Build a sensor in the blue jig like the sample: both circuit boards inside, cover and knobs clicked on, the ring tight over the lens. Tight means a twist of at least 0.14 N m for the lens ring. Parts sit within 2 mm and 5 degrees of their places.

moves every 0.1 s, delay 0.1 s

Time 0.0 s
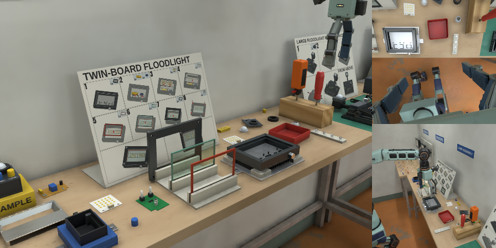C520 R601551505500600500559500581138e643483428

hold
B502502499
B507506495
B514512490
B521518485
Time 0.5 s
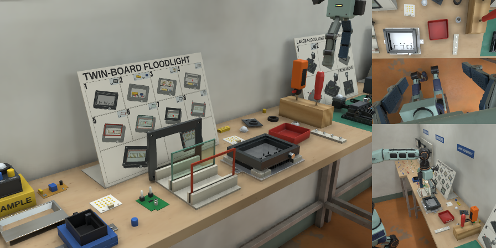C520 R599551506500600500560500580138e639483428

B526523480
B532527476
B535530474
B538532472
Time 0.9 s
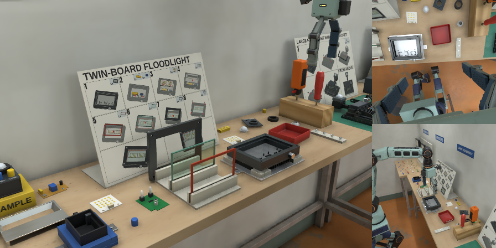C520 R590551508500600500565500576138e628483428

B540533472
B540533472
B539533471
B537531472
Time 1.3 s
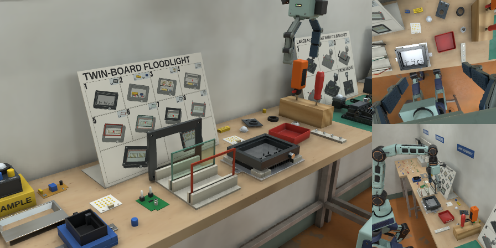C520 R575551513500600500572500570138e603483430

B533528476
B528524480
B523520483
B516514487
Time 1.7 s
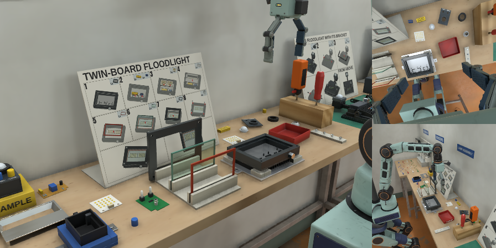C520 R566551517500600500576500565138e590483432

B510509492
hold
hold
hold
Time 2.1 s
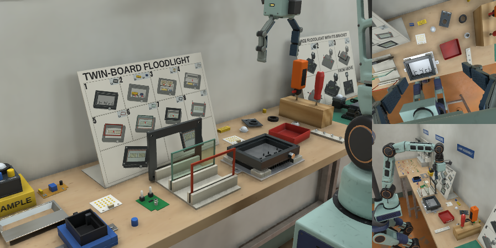C520 R564551518500600500577500564138e584483433

hold
R498500499500500500460
R491502495500500500460
R481504489501500500460
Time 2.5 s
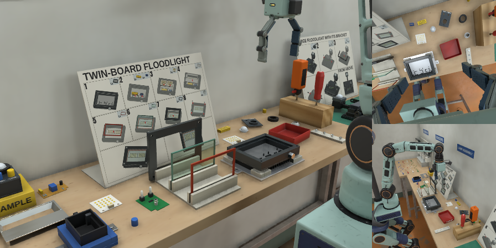C520 R563551518500600500577500563134e585483433

R468506481501499501460
R458507475501499502460
R453509473501499501460
R454509473501499501460
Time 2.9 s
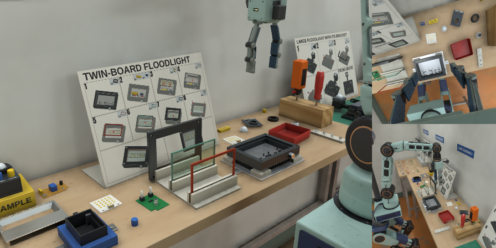C520 R546555508499600501577500564074e583482427

R454510473501499502460
R456510472501499502462
R454511471501499502500
R453511472
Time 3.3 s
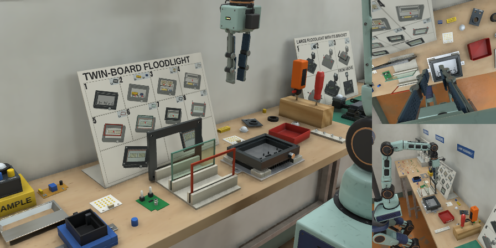C520 R525559496497600504576500565022e581481424

R454511472500499502500
R454510472501499502500
R456510472501499502500
R454511472501499502500
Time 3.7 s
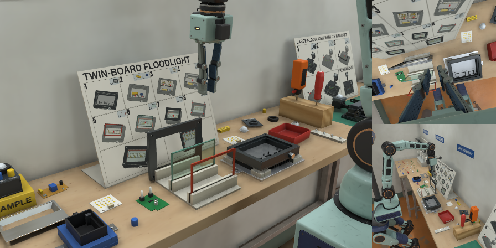C520 R507563485496600505575500566022e578482425

R455510473501499502500
R454510472501499502500
R454511472501499502500
R455511473501499502500
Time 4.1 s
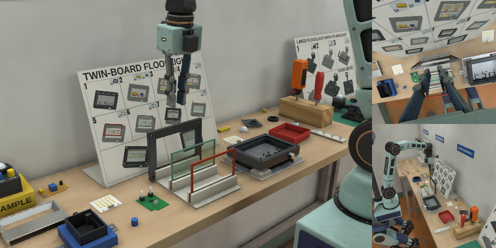C520 R487568473494600507574500567022e570484428

R455510472501498502500
R455510472
R455511472501499502500
R455511472501499502500
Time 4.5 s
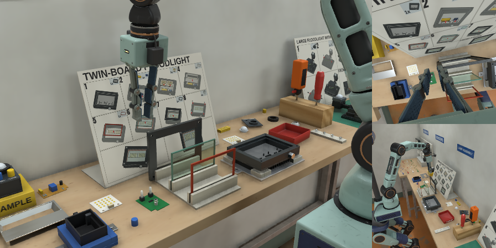C520 R467573461493599508573500569022e557489431

R455511473501499502500
R454512474502499502500
R454514478502499502500
R453518483501499502500
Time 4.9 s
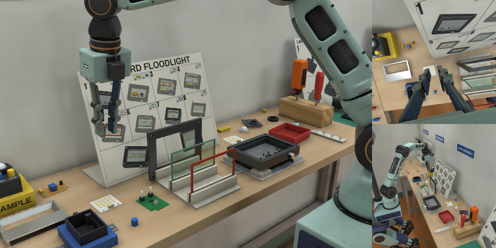C520 R446578449491599510572499570022e541497431

R452523492501499502500
R452527498501499502500
R454528504501499502500
R457529507501499502500
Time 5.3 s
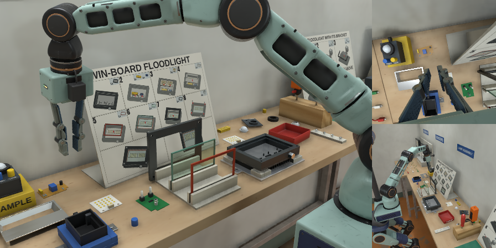C520 R426588446490599511571499570022e523514429

R469526506
R482520504
R493509503501500502500
R497503501
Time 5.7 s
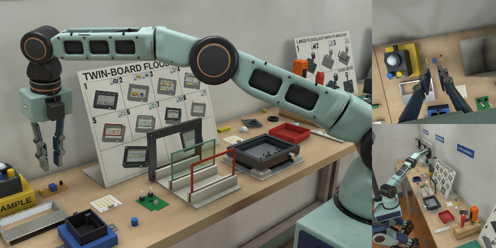C520 R414599448488599512571500571022e509535428

hold
hold
R498508504
R496516508
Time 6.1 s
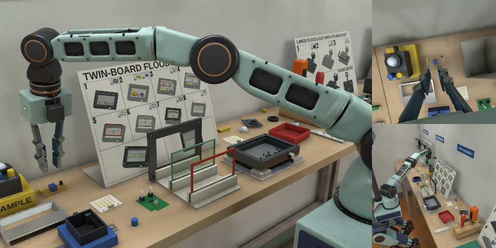C520 R414599448488598512571500571022e510535428

R495524510500501500500
R495526509
R497526506500501500500
R499523503
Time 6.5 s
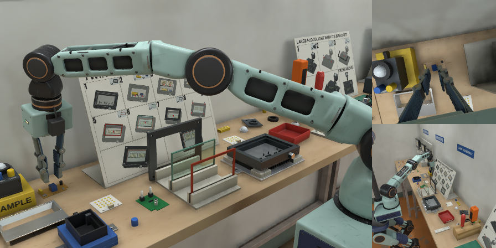C520 R412609452488598512571500570022e508541429

R500517501
R500512500
R500507500
hold
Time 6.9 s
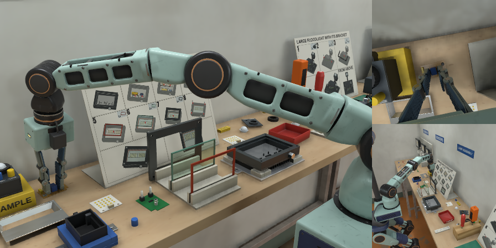C520 R412616452488598513572500570022e507542430

hold
R500501500500500500490
R500501500500500500490
R500501500500500500490
R500500500500500500485
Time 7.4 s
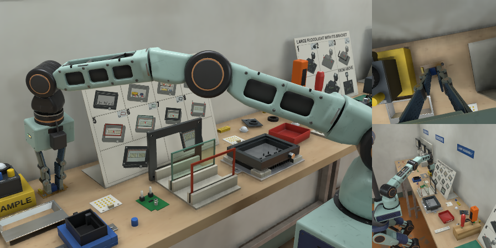C520 R412616452488598513572500570014e507542430

hold
hold
R500498500
R500489499
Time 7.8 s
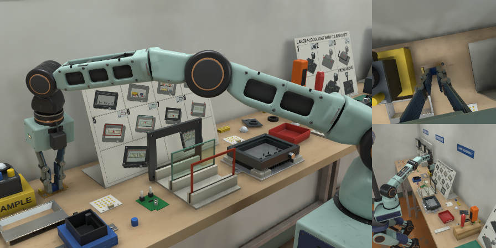C520 R412616452488598513572500570013e507542430

R502479497500498500500
R511474489500488499500
R522475480500477498500
R529477472500469498500
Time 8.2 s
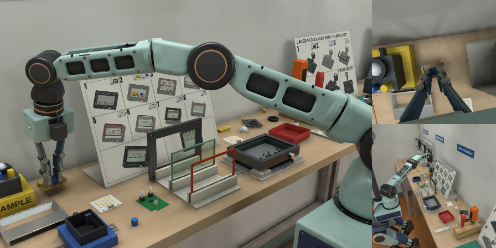C520 R414609450487599512566500575013e510535430

R533481465500465498500e533452506
R533486459501462498500e532460505
R531490456501461499500
R529493454501462500500
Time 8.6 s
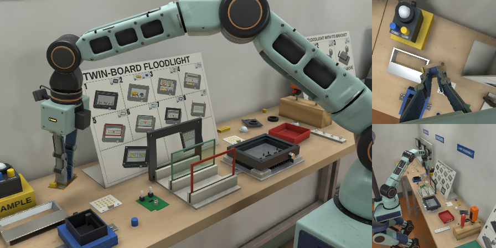C520 R427600435484599506519497598013e524513432

R530494455501462500500
R530495455502462500500
R528496457501464501500
R521502467500473500500
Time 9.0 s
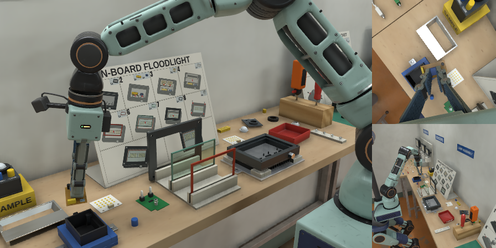C520 R440597414481598499461494592013e536502431

R512510481500485500500
R503511492500494500500
R501505498
hold
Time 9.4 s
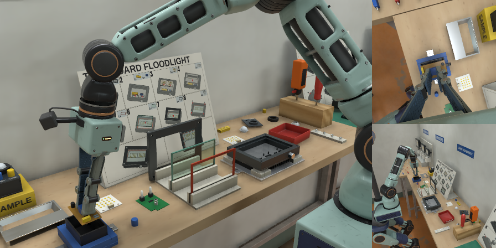C520 R446600404482598494437493577013e538500431

hold
R499503501
R499506502500500499500
R499507502
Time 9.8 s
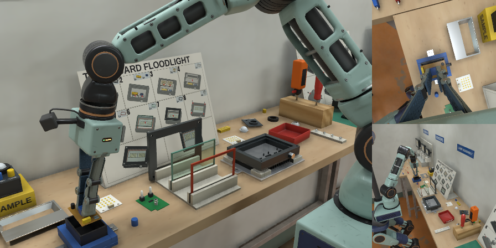C520 R446601405482598494437493577013e537500431

R499507502
R499508501500501500500
R500507500
R500504500
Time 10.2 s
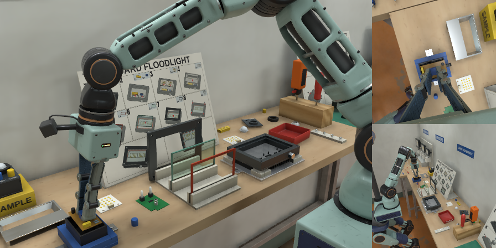C520 R446604405483598494437494578013e536501432

R501501499
R501501498
R501500497
hold
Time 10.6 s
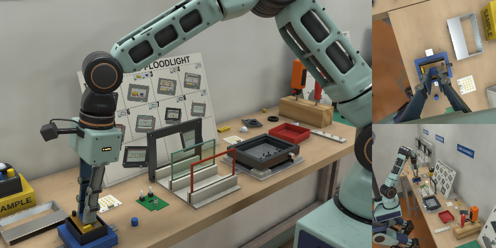C520 R446605405483598494438493578013e536501431

R500501500
R500502500497500500500
R500503501495500501500
R500505502493500502500
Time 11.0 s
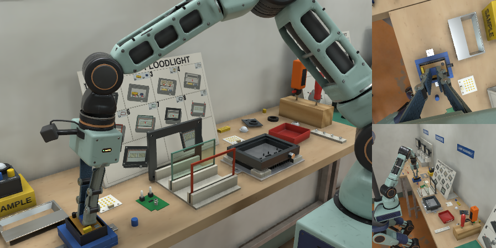C520 R446605405482598493438495578013e536502432

R500507502492499502500
hold
R500501501498500500500
hold
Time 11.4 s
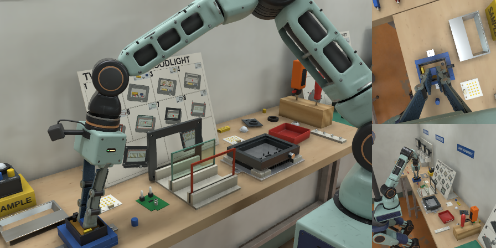C520 R446608405480597484437500578013e537503438

hold
R500501500
R500502500500500501500
R500502500
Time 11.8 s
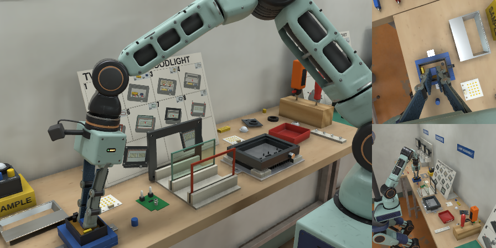C520 R446608405480597483437501578013e537503438

R500501501
R501500501
R502500502
hold
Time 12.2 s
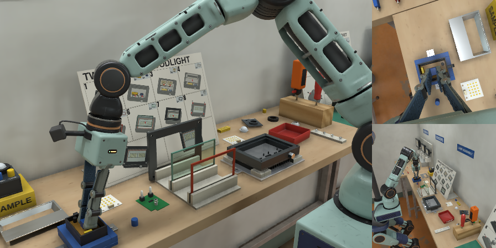C520 R447608406479596483437500578013e537503438

R501502500500500499500
R500504500502500497500
R499505500503500496500
R499505500503500497500
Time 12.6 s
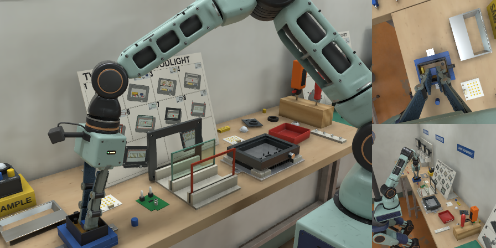C520 R447609406482597485437501578013e536503438

R499505499503500497500
hold
hold
hold
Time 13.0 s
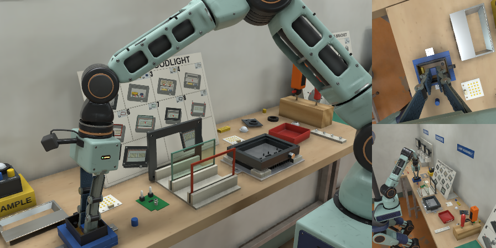C520 R446611405486598488437501578013e533505435

hold
R500503500501500499500
R500505500
R500506500
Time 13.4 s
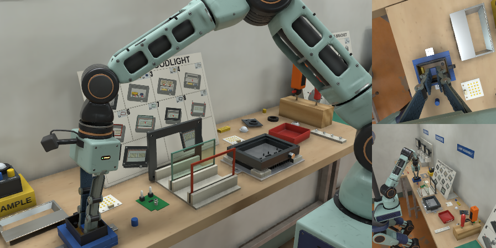C520 R446612405487598489437500578013e532506435

R500504500
R500503500
R500502500500500499500
hold
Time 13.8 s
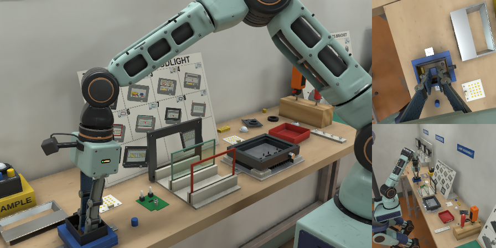C520 R446613405486598489437500578013e532506435

hold
R500503500500500499510
R500503500500500499507
hold
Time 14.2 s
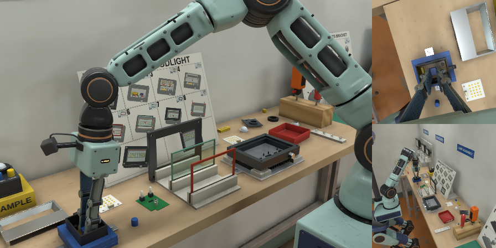C520 R446613405487599489437500578016e532506435

R500501500500500500500
R500500500
R500492500
R500481500
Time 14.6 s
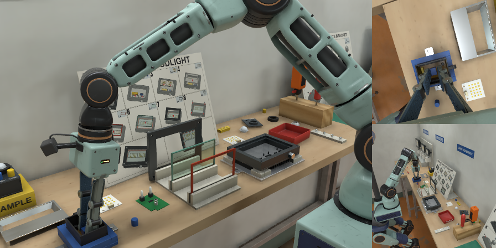C520 R446613405487599489437501578021e532506435

R500469500
R502464503500502499523
R508473512499514497500
R514487522498526494500
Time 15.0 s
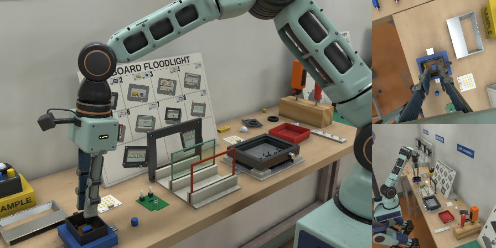C520 R447600407487599489441501581026e536503434

R519496528498533492500
R521500531498537492500
R522501533499539492500
R521501533499538492500e509495503
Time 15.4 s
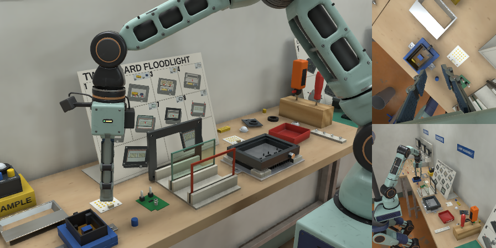C520 R457598421494599492497508600044e543497433

R521501532500538492500
R522501533501538492500
R521501531502537492500
R519502529502534493500
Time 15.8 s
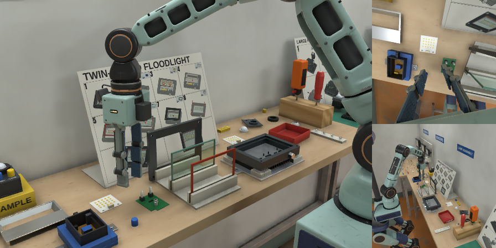C520 R465598434500600493547506588044e546495434

R514506521502525495500
R508509512501513497500
R503507504501505499500
R500502501
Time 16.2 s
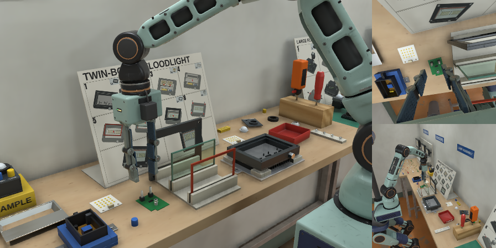C520 R471601441505600494573500568044e547495434

hold
hold
R501508502
R502516504500499500500
